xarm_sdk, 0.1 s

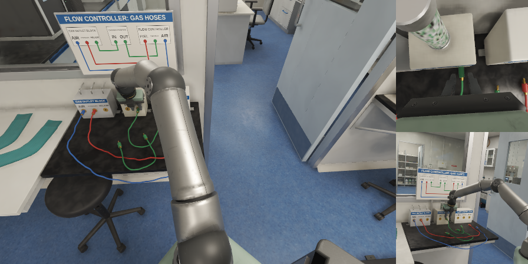R 701 -297 83, 25 -26 -93, -72 -69 0, 28. Base. Camera -16 88 676, 45 -54 -71, -77 -64 0
arm.set_servo_cartesian([700.5, -296.6, 82.6, -179.9, -20.8, -46.5])
arm.set_gripper_position(220)
base.move(0.0, 0.0, 0.0)

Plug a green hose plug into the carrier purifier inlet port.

arm.set_servo_cartesian([675.8, -283.5, 98.7, -179.9, -20.4, -41.8])
base.move(0.1, 0.0, 0.0)
